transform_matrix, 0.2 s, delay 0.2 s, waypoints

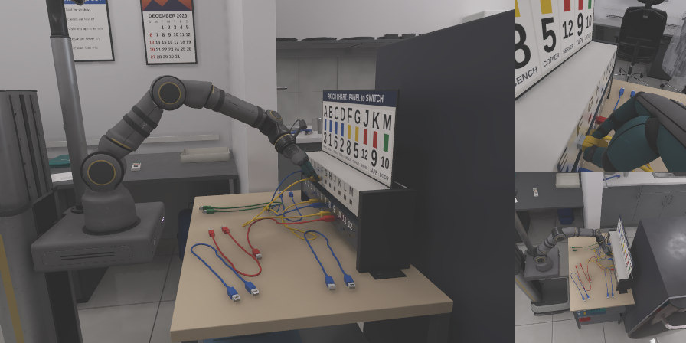R 634 -11 148, 60 -4 -80, -12 -99 -5, 1, tips 11 30 103, 13 50 105, 6 38 53. Base. Camera 352 -933 394, 12 97 -23, 99 -13 -3
matrix: 0.789 -0.123 0.602 0.634 -0.128 -0.991 -0.036 -0.011 0.601 -0.049 -0.797 0.148; gripper: 0.001; thumb: 0.011 0.030 0.103; index: 0.013 0.050 0.105; middle: 0.006 0.038 0.053
base: 0.000 0.000 0.000

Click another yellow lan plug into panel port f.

matrix: 0.774 -0.178 0.608 0.644 -0.203 -0.979 -0.027 -0.009 0.600 -0.103 -0.794 0.148; gripper: 0.000; thumb: 0.019 0.064 0.083; index: 0.022 0.014 0.081; middle: 0.006 0.038 0.052
